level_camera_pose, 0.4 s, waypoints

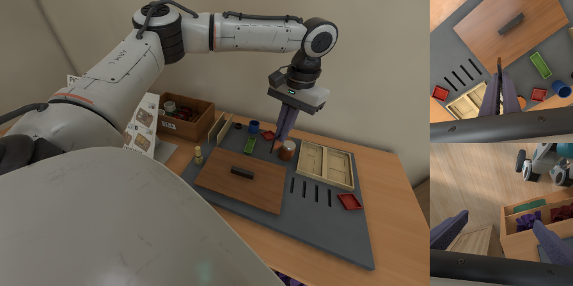R 366 229 -229, 0 100 0, -66 0 76, 128. L 199 344 388, 1 100 0, -63 1 77, 6. Base. Head 49 44. Camera 531, 0 69 72, 100 0 0
R592557193500600500434500576128 L550586347501600500437501577006 B500500500 E500500

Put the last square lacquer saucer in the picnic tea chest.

L518586368500600500468500595000
